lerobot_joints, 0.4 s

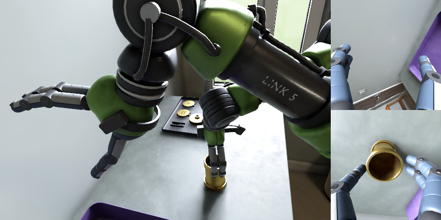R joints -36 24 56 -35 -90 -73, 524 27 97, -2 6 -100, -37 93 6, 76, tips 0 -47 146, 12 46 147, -12 46 147. L joints 11 17 109 0 -103 0, 683 343 410, 87 18 -46, -45 -9 -89, 126, tips 0 75 145, 12 -74 147, -12 -74 147. Torso joints 810. Base. Camera 429 525 598, 37 -78 -51, -93 -36 -12
{"right_j1.pos": -35.5, "right_j2.pos": 23.7, "right_j3.pos": 56.0, "right_j4.pos": -35.4, "right_j5.pos": -89.5, "right_j6.pos": -72.9, "right_grip.pos": 61, "right_thumb_x.pos": 0.0, "right_thumb_y.pos": -47.3, "right_thumb_z.pos": 145.7, "right_index_x.pos": 11.5, "right_index_y.pos": 46.4, "right_index_z.pos": 146.8, "right_middle_x.pos": -11.5, "right_middle_y.pos": 45.9, "right_middle_z.pos": 146.8, "left_j1.pos": 11.3, "left_j2.pos": 17.0, "left_j3.pos": 109.2, "left_j4.pos": -0.3, "left_j5.pos": -103.2, "left_j6.pos": 0.0, "left_grip.pos": 100, "left_thumb_x.pos": 0.0, "left_thumb_y.pos": 75.2, "left_thumb_z.pos": 145.4, "left_index_x.pos": 11.5, "left_index_y.pos": -74.1, "left_index_z.pos": 146.5, "left_middle_x.pos": -11.5, "left_middle_y.pos": -74.1, "left_middle_z.pos": 146.5, "t1.pos": 809.7, "forward.pos": 0.0, "left.pos": 0.0, "turn_left.pos": 0.0}

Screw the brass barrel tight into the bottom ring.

{"right_j1.pos": -33.5, "right_j2.pos": 12.4, "right_j3.pos": 72.3, "right_j4.pos": -27.5, "right_j5.pos": -57.1, "right_j6.pos": -130.6, "right_grip.pos": 61, "right_thumb_x.pos": 0.0, "right_thumb_y.pos": -47.2, "right_thumb_z.pos": 145.8, "right_index_x.pos": 11.5, "right_index_y.pos": 46.8, "right_index_z.pos": 146.7, "right_middle_x.pos": -11.5, "right_middle_y.pos": 46.3, "right_middle_z.pos": 146.7, "left_j1.pos": 11.3, "left_j2.pos": 17.1, "left_j3.pos": 109.1, "left_j4.pos": -0.3, "left_j5.pos": -103.2, "left_j6.pos": 0.1, "left_grip.pos": 100, "left_thumb_x.pos": 0.0, "left_thumb_y.pos": 75.2, "left_thumb_z.pos": 145.4, "left_index_x.pos": 11.5, "left_index_y.pos": -74.1, "left_index_z.pos": 146.5, "left_middle_x.pos": -11.5, "left_middle_y.pos": -74.1, "left_middle_z.pos": 146.5, "t1.pos": 809.7, "forward.pos": 0.0, "left.pos": -0.1, "turn_left.pos": 0.0}
